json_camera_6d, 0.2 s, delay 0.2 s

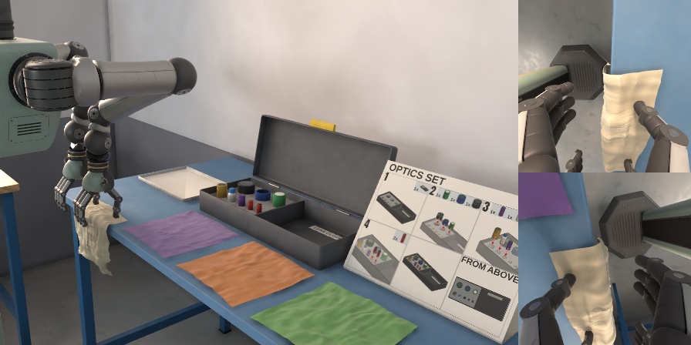R -486 133 1627, -7 96 27, -80 12 -59, 88, tips 0 -53 145, 23 52 147, 0 52 147, -23 52 147. L -582 97 1734, -6 96 27, 80 -12 59, 88, tips 0 54 145, 23 -53 147, 0 -53 147, -23 -52 147. Base. Camera 647, 2 -95 -30
{"right": {"position": [-0.486, 0.133, 1.627], "rotation": [0.600, 0.257, -0.758, -0.797, 0.115, -0.592], "gripper": 0.088, "thumb": [0.000, -0.053, 0.145], "index": [0.023, 0.052, 0.147], "middle": [0.000, 0.052, 0.147], "ring": [-0.023, 0.052, 0.147]}, "left": {"position": [-0.582, 0.097, 1.734], "rotation": [-0.600, -0.248, 0.760, 0.798, -0.118, 0.592], "gripper": 0.088, "thumb": [0.000, 0.054, 0.145], "index": [0.023, -0.053, 0.147], "middle": [0.000, -0.053, 0.147], "ring": [-0.023, -0.052, 0.147]}, "base": [0.000, 0.000, 0.000]}

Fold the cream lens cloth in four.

{"right": {"position": [-0.474, 0.132, 1.638], "rotation": [0.601, 0.256, -0.757, -0.796, 0.106, -0.596], "gripper": 0.088, "thumb": [0.000, -0.053, 0.146], "index": [0.023, 0.053, 0.147], "middle": [0.000, 0.053, 0.147], "ring": [-0.023, 0.053, 0.147]}, "left": {"position": [-0.570, 0.096, 1.744], "rotation": [-0.600, -0.248, 0.761, 0.798, -0.110, 0.593], "gripper": 0.087, "thumb": [0.000, 0.052, 0.146], "index": [0.023, -0.053, 0.147], "middle": [0.000, -0.053, 0.147], "ring": [-0.023, -0.052, 0.147]}, "base": [0.000, 0.000, 0.000]}
